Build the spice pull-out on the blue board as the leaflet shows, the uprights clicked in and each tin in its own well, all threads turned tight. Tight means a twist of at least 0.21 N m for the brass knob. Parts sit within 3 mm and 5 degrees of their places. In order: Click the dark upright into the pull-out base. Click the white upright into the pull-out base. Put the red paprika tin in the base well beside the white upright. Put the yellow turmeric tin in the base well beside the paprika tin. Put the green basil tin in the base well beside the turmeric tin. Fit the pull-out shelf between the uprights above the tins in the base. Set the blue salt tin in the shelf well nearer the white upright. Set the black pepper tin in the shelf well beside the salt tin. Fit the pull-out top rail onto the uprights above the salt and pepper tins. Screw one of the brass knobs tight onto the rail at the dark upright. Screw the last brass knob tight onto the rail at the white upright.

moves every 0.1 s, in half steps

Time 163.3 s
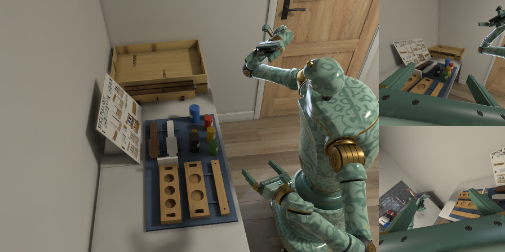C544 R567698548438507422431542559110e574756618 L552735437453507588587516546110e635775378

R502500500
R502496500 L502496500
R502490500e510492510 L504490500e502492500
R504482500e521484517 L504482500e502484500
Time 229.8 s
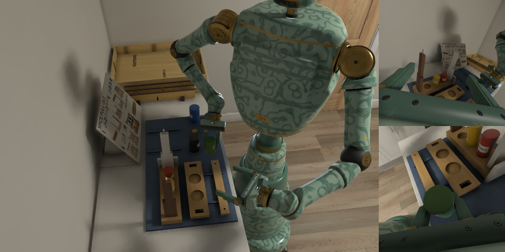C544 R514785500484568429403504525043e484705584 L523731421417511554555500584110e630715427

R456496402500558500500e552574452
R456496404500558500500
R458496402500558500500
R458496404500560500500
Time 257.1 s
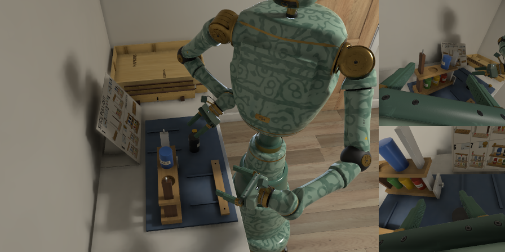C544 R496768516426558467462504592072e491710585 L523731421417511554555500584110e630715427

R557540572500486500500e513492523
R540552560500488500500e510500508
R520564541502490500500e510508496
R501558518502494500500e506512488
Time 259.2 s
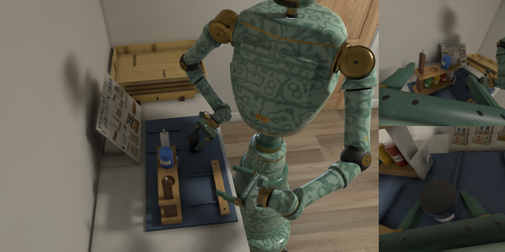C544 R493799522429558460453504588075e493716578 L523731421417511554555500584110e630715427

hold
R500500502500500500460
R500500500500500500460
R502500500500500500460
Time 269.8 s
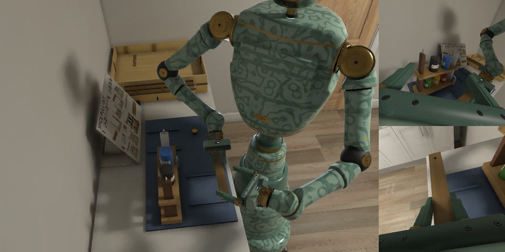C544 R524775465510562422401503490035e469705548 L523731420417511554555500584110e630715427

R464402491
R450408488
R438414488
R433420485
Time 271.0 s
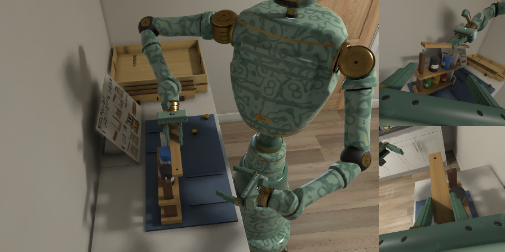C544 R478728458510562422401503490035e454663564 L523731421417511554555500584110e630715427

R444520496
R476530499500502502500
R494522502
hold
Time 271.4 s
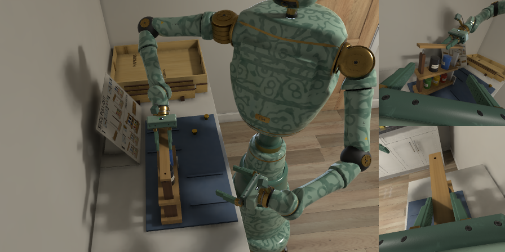C544 R470733457509561422400502491035e454664562 L523731420417511554555500584110e631715427

hold
R502500500
hold
hold
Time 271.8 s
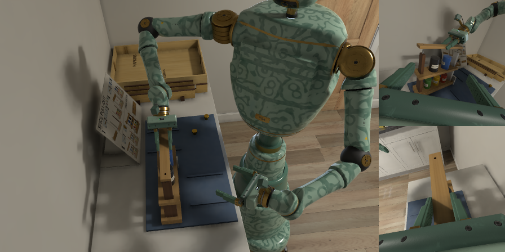C544 R471733457509561422400502491035e454664562 L523731420417511554555500584110e631715427

R500502500498498500500
R500504500
R500508500500498500500
R502514502
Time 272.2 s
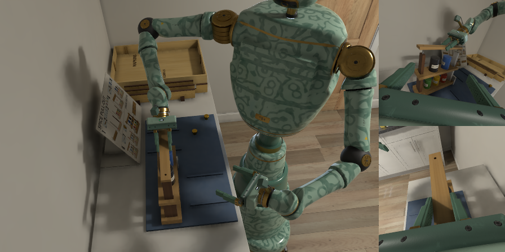C544 R470735456510561421401502489035e454665562 L523731421417511554555500584110e631715427

R502516500
R502516500
R500516502
R500516502
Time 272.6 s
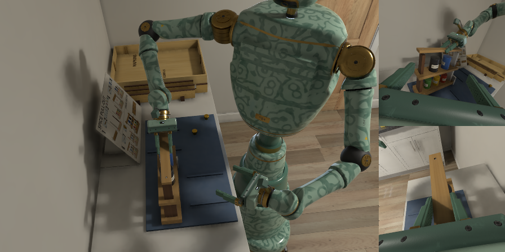C544 R471738456510560421401502489035e454667561 L523731421417511554555500584110e630715427

R502520502
R500524502
R500526502
hold
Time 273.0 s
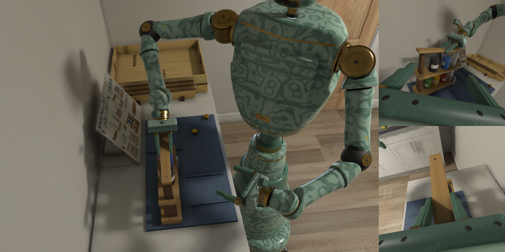C544 R471738456510559420401501489035e454668562 L523731421417511554555500584110e630715427

hold
R500516502
R500506502
R500494502
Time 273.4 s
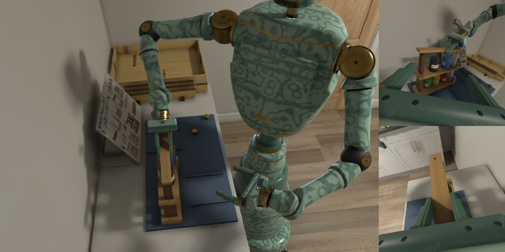C544 R471738456510560421401502489035e454668562 L523731420417511554555500584110e631715427

R500482502
R502474500
R502478500
R500486500
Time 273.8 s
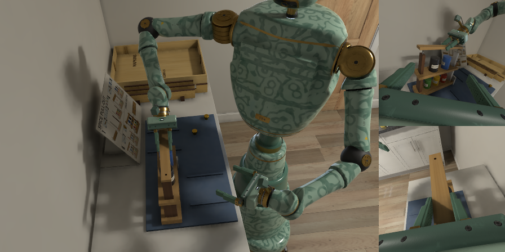C544 R471734457510561421401502489035e454664562 L523731421417511554555500584110e631715427

R500494500
hold
hold
R500502500498500500500
R500506502496502500500
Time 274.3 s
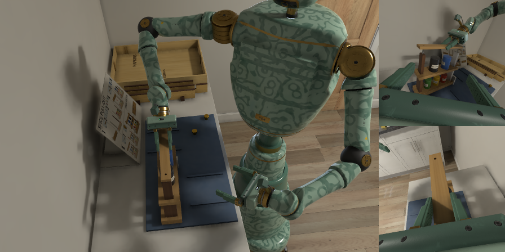C544 R471734457510561421401502489035e454664562 L523731421417511554555500584110e631715427

R500508502
R502510502
R502514500
R502516500
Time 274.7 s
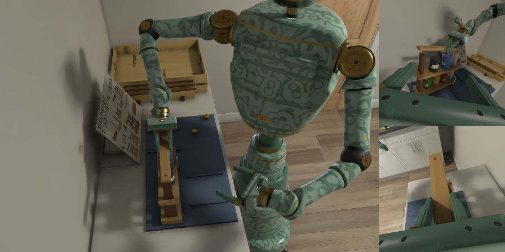C544 R471736457509560420401502490035e454667562 L523731421417511554555500584110e631715427

R500516500
R500516500
R502516500
R502514500
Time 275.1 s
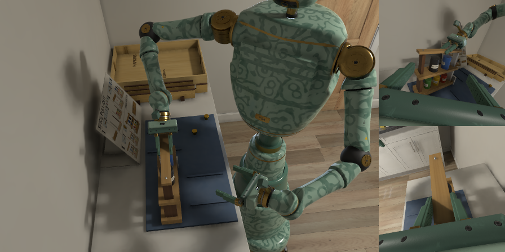C544 R471740456509560420401502490035e454669562 L523731421417511554555500584110e631715427

R500508502
hold
hold
R500502502500500500519
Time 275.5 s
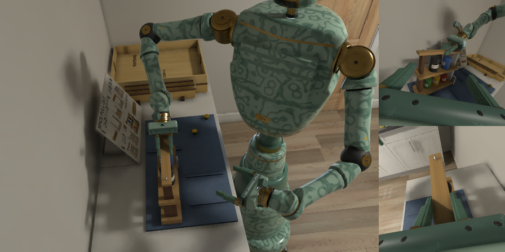C544 R471741456509560420401502490035e455670561 L523731420417511554555500584110e631715427

hold
hold
hold
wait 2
R500478500
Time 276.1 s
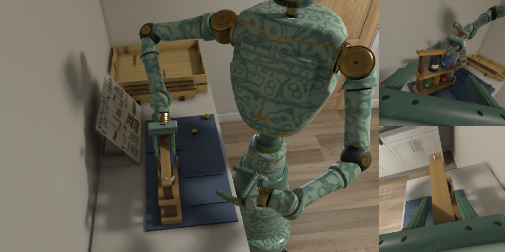C544 R471741457509560420401502490054e455670561 L523731421417511554555500584110e630715427

R504456504
R521450523496506494500
R540460542491514486500
R548480556487518481500
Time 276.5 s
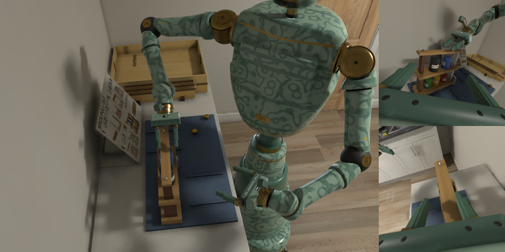C544 R475732461508557418400507495054e456667569 L523731420417511554555500584110e630715427

R548498560485518479500
R552508560485518479500
R559512566485520477500
R565512573483522473500
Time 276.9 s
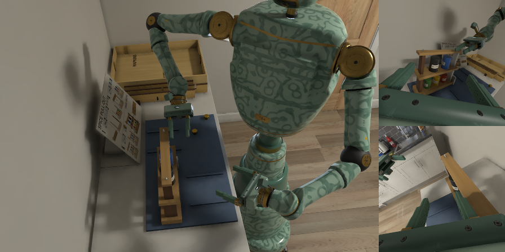C544 R486734475504548412403523508054e461667580 L523731420417511554555500584110e630715427

R569510577479524471500
R571512579479524471500
R571512581481524471500
R567514581481524471500
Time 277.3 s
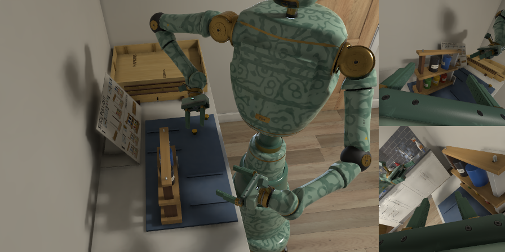C544 R501736492496535406413545521054e464671584 L523731421417511554555500584110e630715427

R565516583483528471500
R561520584485532469500e530566509
R555526590487536465500
R546532592489542462500
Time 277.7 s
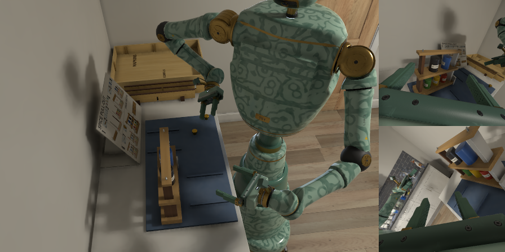C544 R513741511480527406434567533054e470683586 L523731421417511554555500584110e630715427

R536540591496548458500
R525546587502550456497
R511548580506552456500
R501550576510552456500
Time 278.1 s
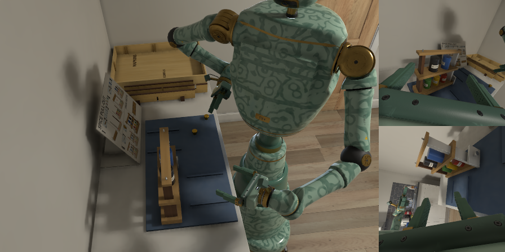C544 R518750529458537417474583550051e481692593 L523731421417511554555500584110e630715427

R493552572514552454500
R489552568518550455500
R490552564518550455500
R488552564518550455500
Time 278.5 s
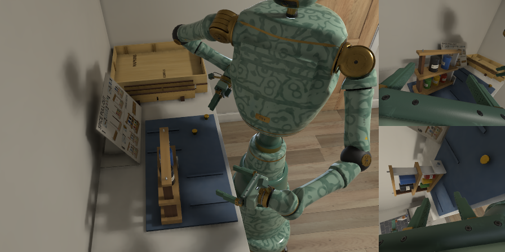C544 R517759542448558437518579558051e486691598 L523731421417511554555500584110e630715427

R490550564518550455500
R492548564516550455497
R494548564516548455500
R494546564516548455500e465472485
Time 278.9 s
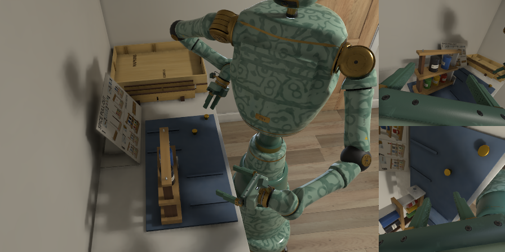C544 R515772557456584467568555549048e482686598 L523731421417511554555500584110e630715427

R496544562516548455500
R496544562518548455500
R498544562518548455500
R498548558516546457500
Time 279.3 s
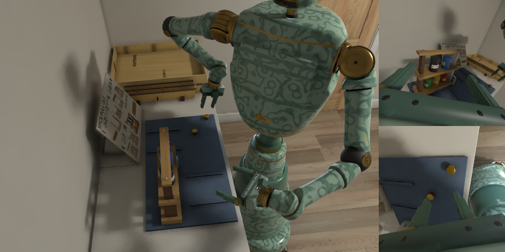C544 R514782571481598490595521522048e475679595 L523731421417511554555500584110e631715427

R498564548513538462500
R499572536509530470500
R499564520505516482500
R500544508502504492500
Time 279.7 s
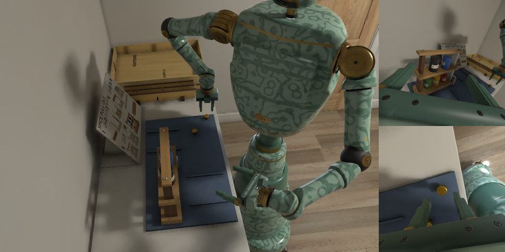C544 R514796578501600498600499501048e474681593 L523731421417511554555500584110e631715427

R500520502
hold
R500500500
hold
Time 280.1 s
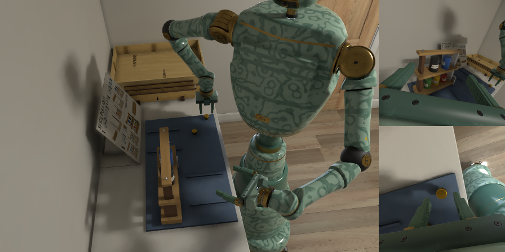C544 R514799578502600499600498501048e475683593 L523731421417511554555500584110e631715427

R500504500
R500516500
R500526498
R500532498
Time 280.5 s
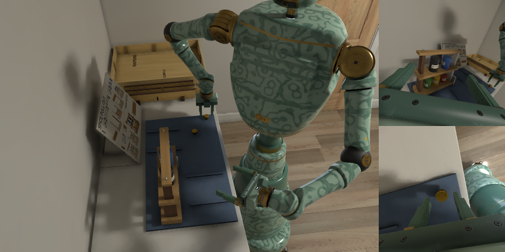C544 R514803578502600498600498501048e476686593 L523731421417511554555500584110e631715427

R500532498
R502528498
R502522500
hold
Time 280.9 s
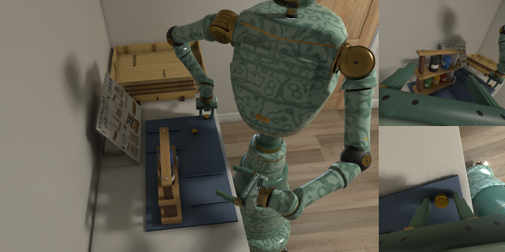C544 R514809578502600498600498501048e479691593 L523731421417511554555500584110e631715427

R500502500
R500500500500500500460
R500500500500500500460
R500500500500500500460
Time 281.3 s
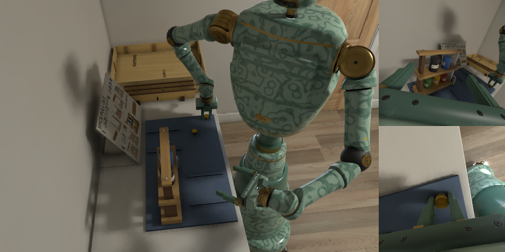C544 R514809577502600498600498501026e479691592 L523731421417511554555500584110e631715427

R500500500500500500490
R500498500500500500490
R500498500500500500490
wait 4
R502478502
R500454500
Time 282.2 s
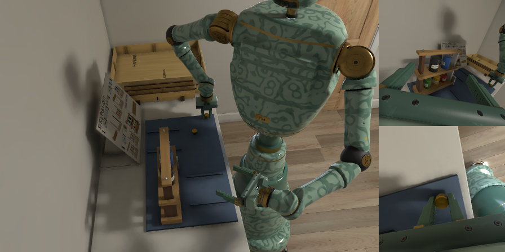C544 R514806578502600499600498501026e479689593 L523731421417511554555500584110e631715427

R498430488500496500500
R497418472500490500500
R492426444500478500500
R487444417500468500500
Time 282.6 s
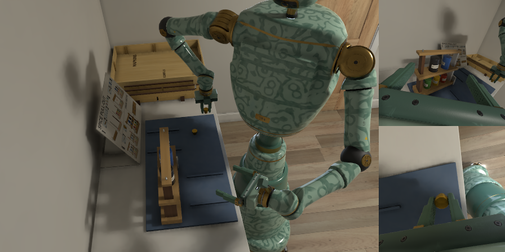C544 R513790569502600499599498513026e472679591 L523731421417511554555500584110e631715427

R486452405500462500500
R486456401498460500500
R486456403498460500500
R486456403500462500500
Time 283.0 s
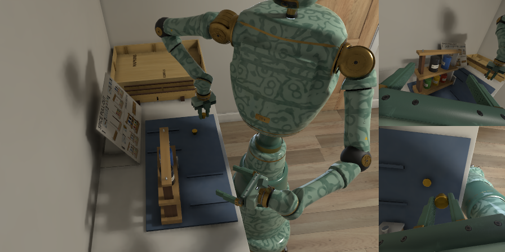C544 R510779548502600499591499542026e468677587 L523731421417511554555500584110e631715427

R486456401500462500500
R486456401500462500500e487520467
R486456403498462500500
R486456403498462500500
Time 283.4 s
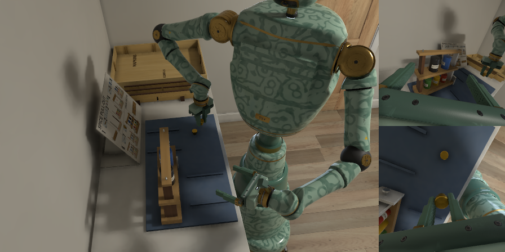C544 R506769527502600498574500567026e465681581 L523731421417511554555500584110e630715427

R486456405500462500500
R486456403500462502500
R486456403500462502500
R486456403500462500500
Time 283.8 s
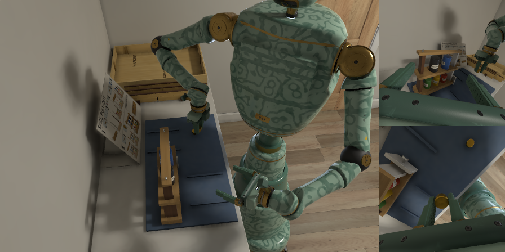C544 R503759506501600498551501586026e464689569 L523731421417511554555500584110e630715427

R486456403500462500500
R488456403500462500500
R486456403498462500500
R486454403498462500500
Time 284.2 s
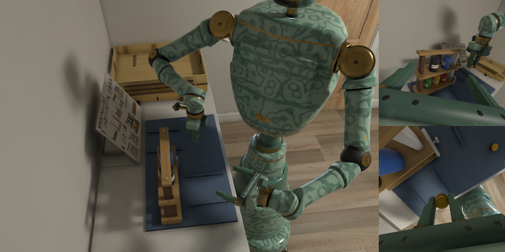C544 R500751488501600498527501596026e462694551 L523731421417511554555500584110e630715427

R486454403498462500500
R486456403498462500500
R486456403500462502500
R486454403500462502500
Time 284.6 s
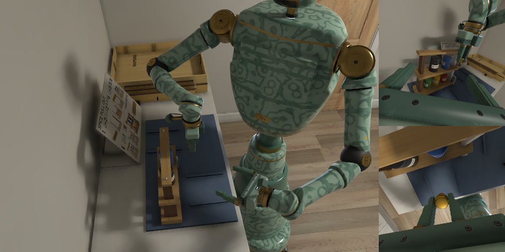C544 R496740464501600499494501600026e462693532 L523731421417511554555500584110e630715427

R486454405498462500500
R486454405498462500500
R486454405498462502500
R484456405498462502500e529484421
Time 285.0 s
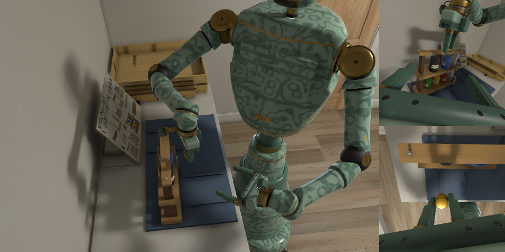C544 R493730443501600499465502594026e465688513 L523731421417511554555500584110e630715427

R471460411498466500500e533486429
R455466420498470500500
R432480447498480502500
R417498475
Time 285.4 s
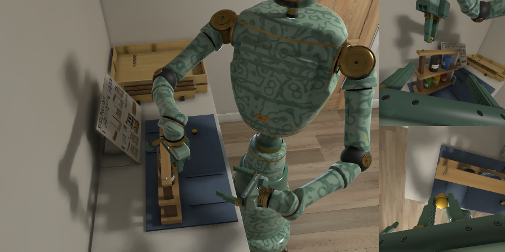C544 R482724428501600498447502585026e471684500 L523731420417511554555500584110e630715427

R430512491
R456520498
R480516501
hold
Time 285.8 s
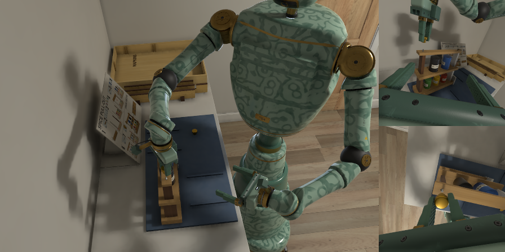C544 R474727427500600498447502585026e472685500 L523731420417511554555500584110e630715427

hold
R500500502500500500500
hold
R500502500
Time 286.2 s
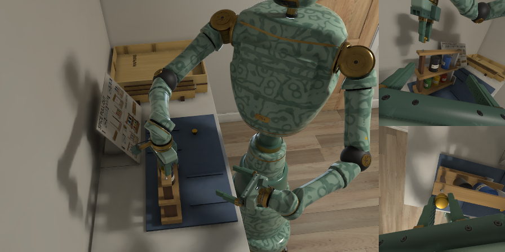C544 R473727427500600498447502585026e472685500 L523731420417511554555500584110e630715427

R500514502
R500526504
R500528502
R502524502
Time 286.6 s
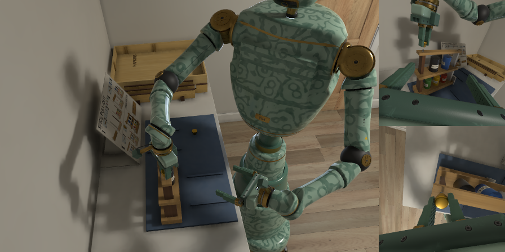C544 R473732427500600498447502585026e473687501 L523731421417511554555500584110e630715427

R502516502
R500514500
R500514500
R502512502
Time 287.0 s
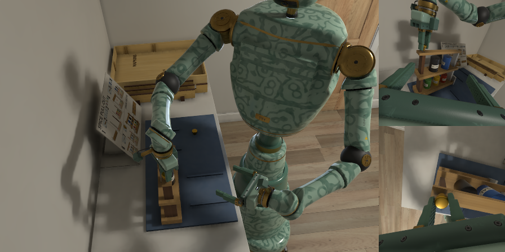C544 R473736427500600498448502585026e474689501 L523731420417511554555500584110e630715427

R502506502
hold
hold
R500502500500546500500
R502502500500592500500
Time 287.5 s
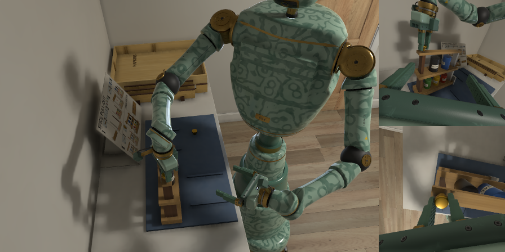C544 R474736427500600498460502591026e474689501 L523731420417511554555500584110e630715427

R502502500500610500500
R502502502498612500500
R502502502498612500500
R502502502500612500500
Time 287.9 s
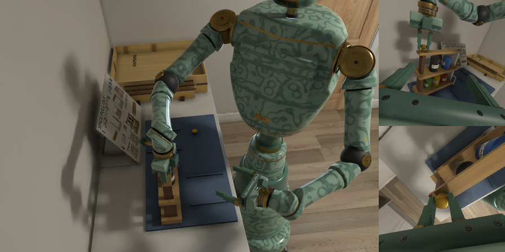C544 R474736427500600498540502591026e473688501 L523731420417511554555500584110e630715427

R502502502500612500500
R502502502498612500500
R502502502498612500500
R502502502500614500500e500500500
